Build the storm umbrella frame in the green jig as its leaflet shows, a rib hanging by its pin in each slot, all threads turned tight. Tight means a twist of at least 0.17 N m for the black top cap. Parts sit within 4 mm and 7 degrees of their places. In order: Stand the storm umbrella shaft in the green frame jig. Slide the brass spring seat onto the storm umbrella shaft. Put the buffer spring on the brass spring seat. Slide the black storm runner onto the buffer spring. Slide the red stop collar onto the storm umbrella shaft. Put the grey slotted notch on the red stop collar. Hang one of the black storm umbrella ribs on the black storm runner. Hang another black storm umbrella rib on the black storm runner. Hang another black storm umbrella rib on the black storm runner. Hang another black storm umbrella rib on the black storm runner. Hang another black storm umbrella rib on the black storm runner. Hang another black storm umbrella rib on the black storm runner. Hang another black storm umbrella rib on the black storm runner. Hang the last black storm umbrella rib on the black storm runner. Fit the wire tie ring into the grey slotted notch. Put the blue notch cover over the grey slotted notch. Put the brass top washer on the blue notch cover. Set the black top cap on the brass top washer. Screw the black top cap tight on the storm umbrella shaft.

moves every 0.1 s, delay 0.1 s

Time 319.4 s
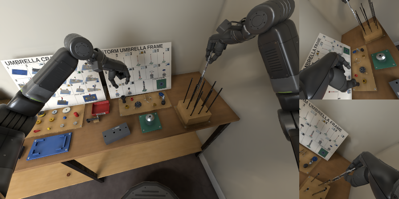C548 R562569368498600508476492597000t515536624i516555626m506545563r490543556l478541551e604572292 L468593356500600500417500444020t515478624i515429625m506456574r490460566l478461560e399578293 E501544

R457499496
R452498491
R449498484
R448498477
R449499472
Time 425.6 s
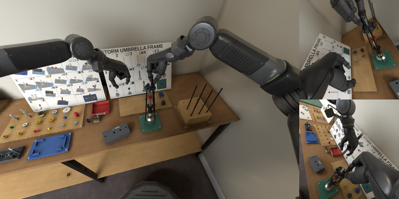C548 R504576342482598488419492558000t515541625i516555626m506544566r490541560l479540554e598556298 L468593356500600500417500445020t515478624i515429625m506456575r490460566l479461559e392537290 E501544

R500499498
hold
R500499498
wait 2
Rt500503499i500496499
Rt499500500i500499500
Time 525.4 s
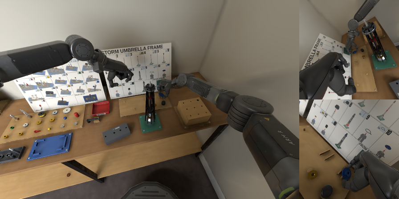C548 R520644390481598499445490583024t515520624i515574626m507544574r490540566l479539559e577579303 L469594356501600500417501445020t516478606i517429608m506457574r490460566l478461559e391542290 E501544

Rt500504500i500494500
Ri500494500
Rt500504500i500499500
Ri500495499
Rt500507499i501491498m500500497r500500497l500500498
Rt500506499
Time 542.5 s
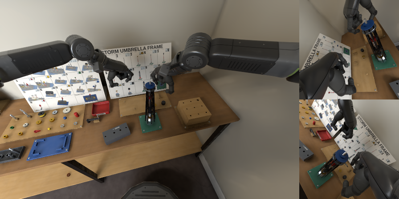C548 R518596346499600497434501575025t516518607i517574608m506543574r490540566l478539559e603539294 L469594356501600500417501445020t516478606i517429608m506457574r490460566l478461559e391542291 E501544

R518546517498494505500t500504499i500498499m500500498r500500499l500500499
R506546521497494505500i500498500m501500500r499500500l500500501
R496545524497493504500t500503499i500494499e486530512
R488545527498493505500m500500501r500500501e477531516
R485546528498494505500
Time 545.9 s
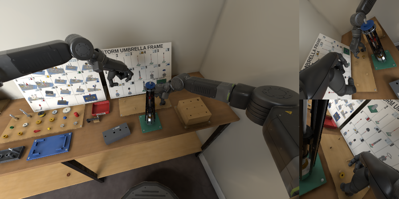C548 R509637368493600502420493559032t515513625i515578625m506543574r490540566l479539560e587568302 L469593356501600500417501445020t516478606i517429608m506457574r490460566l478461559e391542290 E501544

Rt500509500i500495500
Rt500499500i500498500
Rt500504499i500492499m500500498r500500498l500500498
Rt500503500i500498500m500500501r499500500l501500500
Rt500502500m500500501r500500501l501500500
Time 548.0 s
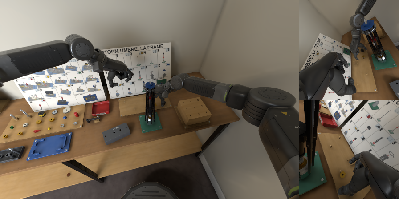C548 R509639369491599493420497560050t515500625i515587623m506543574r490540566l479539560e582572303 L469594356501600500417501445020t516478606i517429608m506457574r490460566l478461559e391542290 E501544

R500508500495500501500t500511486i501490486
R500505499497500501500t501511484i501490492
Rt501510488i501491498
R501501499t501512494i500495500
Rt500502500i500499500
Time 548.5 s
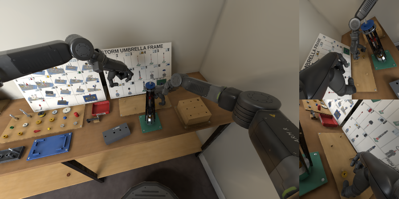C548 R509642370489598486420500560025t516517607i517571608m506543574r490540566l479539560e580575303 L469594356501600500417501445020t516478606i517429608m506457574r490460566l478461559e391542290 E501544

Rt500502499i501496499m500500498r500500498l500500498
R500498499t500501499i500499500m500501500r500500499l501500500
Rt500503499m500500501r500500501
Rm500500501r500500501l500500501
Rt501501501i500501502
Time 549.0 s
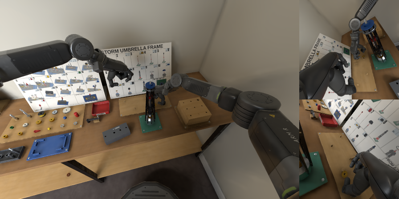C548 R509642370490598486420500560019t516523607i517570608m506544575r490540566l479539560e580575303 L469594356501600500417501445020t516478606i517429608m506457574r490460566l478461559e391542290 E501544

Rt501495509i498508511
Rt502485516i498522517
Rt498473516i498529514
Rt499474509i500523506
Rt500480501
Rt499491498i501506498
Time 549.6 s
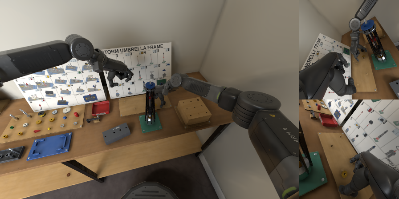C548 R509642370490598486420500560065t517493624i515601625m506544574r490540566l478539560e580575303 L469594356501600500417501445020t516478606i517429608m506457574r490460566l478461559e391542290 E501544

Rt498495499
hold
hold
Rt500499500
R501497499501499500500t500511502i500495501
R501495498502497499500t500517502i499489501
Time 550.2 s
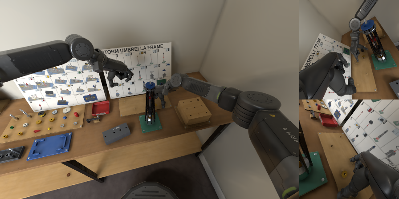C548 R509642370490598486419500559068t515489623i515601625m506544574r490540566l478539560e580574303 L469594356501600500417501445020t516478606i517429608m506457574r490460566l478461559e391542290 E501544

R500491497504495498500i499490500
R500487496506492498500t500510500i500494499
R500486496508491498500t500509500i500494499
R500488496508491498500t500510500i500490500
R499493496506493498500t500510500i500489500
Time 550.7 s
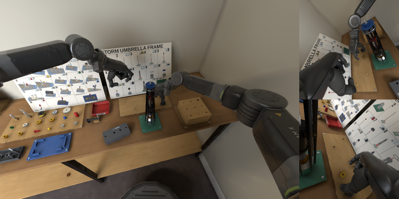C548 R509637369494600496413497549039t515510625i515585626m506544574r490540566l478539560e583572303 L469594356501600500417501445020t516478606i517429608m506457574r490460566l478461559e391542290 E501544

R500498497503495499500t500508500i500489500
R500501498t500508500i500488500
R500501499501499500500t500508500i500494500
Rt500503500i500494500
Rt500504500
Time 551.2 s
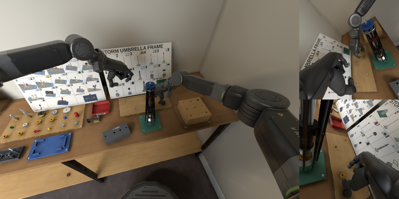C548 R509637368496600499410497544021t515522625i515572626m506543574r490540566l478539560e583572303 L469594356501600500417501445020t516478606i517429608m506457574r490460566l478461559e391542290 E501544

Rt501504499i501493499m500500499r500500499l501500499
Rt500500499i500499500m500500498r500500498l501500498
Rt500494500i500506501
Rt500485502i499519502
Rt500475501i499525501m500500501r500500501l500500501
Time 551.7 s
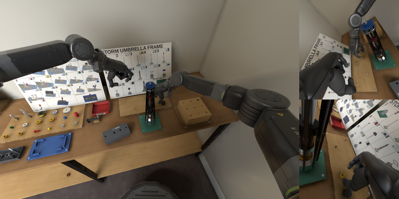C548 R509637369496600499410497544026t515518625i515576627m506543572r490540564l479539558e583572303 L469594356501600500417501445020t516478606i517429608m506457574r490460566l478461559e391542290 E501544

Rt500473499i500526498m500500502
Ri501520496r500500502
Rt500489498l500500501
Rt500494499
hold
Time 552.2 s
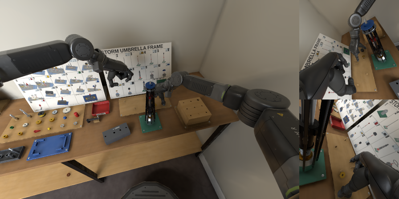C548 R509637369496600499410497544069t515488623i515601625m506543574r490540566l479539560e583572303 L469594356501600500417501445020t516478606i517429608m506457574r490460566l478461559e391542290 E501544

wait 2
R501499499500501501500t500503501i499498500
R502499499500503502500t500508501i499492500
R503500499500506504500t500513501i500490500e507499498
R504500499500509506500t500512500
R505500498500511508500t500510497i500492491
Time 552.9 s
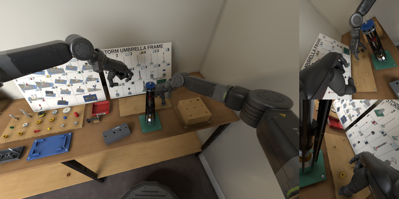C548 R509637368491600499414492551052t515500624i515591626m506543574r490540566l479539560e586572302 L469593356501600500417501445020t516478606i517429608m506457574r490460566l478461559e391542290 E501544

R506501498500512510500t500510491i500489484
R506502499499513510500t501512483i501489483
R505503499499512509500t501509485i502490489
R503505499500510507500t501510490i502490496
R501506499500508506500t500510497i500496500
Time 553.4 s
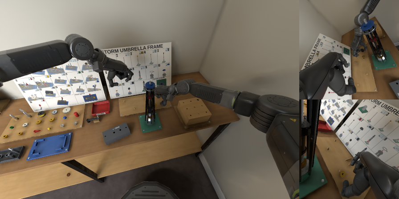C548 R511639369475597502430480568025t517518607i517572607m506543574r490540566l479539560e592574298 L469593356501600500417501445020t516478606i517429608m506457574r490460566l478461559e391542290 E501544

R500506499500505504500t500504499i500496500
R499505499t500503499
R500503499t500501500
Ri500499500
Rt500499500
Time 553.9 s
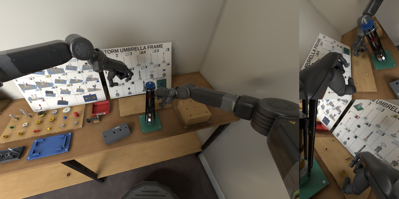C548 R511641369472596503432478570019t516523606i517569607m506543574r490540566l479539560e593576298 L469593356501600500417501445020t516478606i517429608m506457574r490460566l478461559e391542290 E501544

Rt500502499i500497499m500500498r500500498l500500499
Rt501502500i500500501m500501500r500501500l501500500
R499500499501501500500t500502500i500498500m500500499
R498503498502501501500i500501500m500500501r500500501
R497508498i500501500
R497512498501500501500
R496512499501500501500
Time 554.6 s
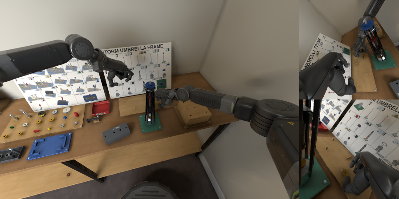C548 R510645368471596505433476571017t517525606i517569608m506544574r490540566l479539560e592578297 L469593356501600500417501445020t516478606i517429608m506457574r490460566l478461559e391542290 E501544

R497509499
R498505500
hold
hold
Rt501500500
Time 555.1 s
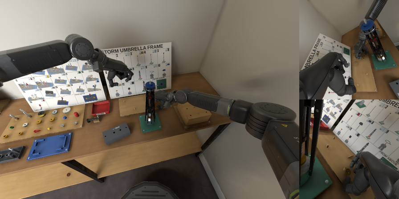C548 R509647369471596505433476571017t517524606i517570608m506544574r490540566l479539560e590580297 L469593356501600500417501445020t516478606i517429608m506457574r490460566l478461559e391542291 E501544

Rt501505500i501495500
hold
Ri501495500
Ri500495500
Rt500502500i500495500
Rt500502500i500495500
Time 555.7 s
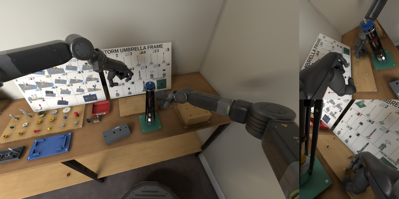C548 R509647369471596505433476571010t518529606i518563608m506544574r490540566l479539560e590580298 L469593356501600500417501445020t516478606i517429608m506457574r490460566l478461559e391542291 E501544

Rt500503500i501495500
Rt500504500i501495500
Rt500504500i501495500
Rt500504500i500499500
Rt500504500
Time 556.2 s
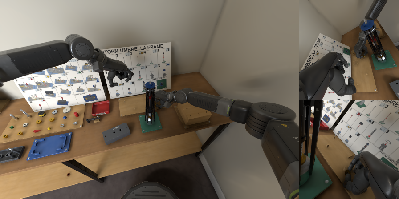C548 R509647369471596505433476570002t518533606i519557609m506544574r490540566l479539560e590580297 L469593356501600500417501445020t516478606i517429608m506457574r490460566l478461559e391542290 E501544

hold
Rt500499500i500498499
Rt500500499i500495498m500500499r500500498l500500499
Rt500501498i501494497m500500497r500500497l500500497
Rt501502499
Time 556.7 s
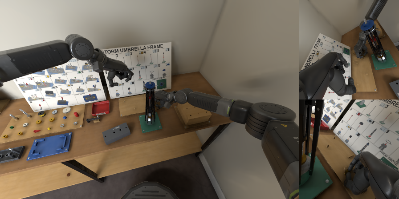C548 R509647369471596505433476570000t517535605i519555608m506544573r490540565l479539559e590580297 L469593356501600500417501445020t516478606i517429608m506457574r490460566l478461559e391542290 E501544

Rt500503500i500497499m500500497r500500497l501500497
Rt500502500i500498500m500500497r500500497l501500497
Rt500501502i500499502m500500503r500500503l500500503
Rt500499501i499504501m500499503r499501503
Rt500493503i499511501r499501504
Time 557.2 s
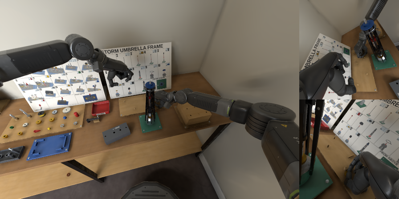C548 R509647369471596505433476570000t518538606i519552608m506543572r490540565l479539558e590580297 L469593356501600500417501445020t516478606i517429608m506457574r490460566l478461559e391542290 E501544

Rt499487500i498516500m500501502r500500502
Rt499486500i498514500
Rt499487500
Rt499491500
hold
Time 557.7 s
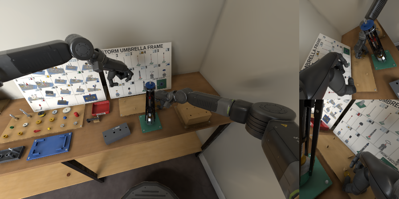C548 R509647369471596505433476570019t517522606i517569607m506544574r490540566l479539560e590580297 L469593356501600500417501445020t516478606i517429608m506457574r490460566l478461559e391542290 E501544

R501499498
R502495498t500498499
R504490498499500500500t500499499
R505485499498499500500t500503500
R505483500495498499500t500504501
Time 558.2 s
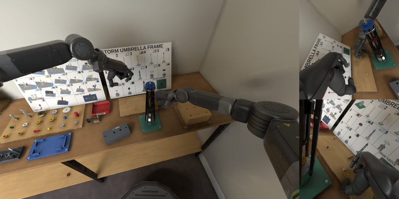C548 R510644368471596504433477570021t517521605i517569607m506544574r490540567l479539560e592578297 L469593356501600500417501445020t516478606i517429608m506457574r490460566l478461559e391542290 E501544

R504484501492497497500
R502489502489496496500
R501495503487495496500t500501500
R499499502488495497500
R499501501490496497500
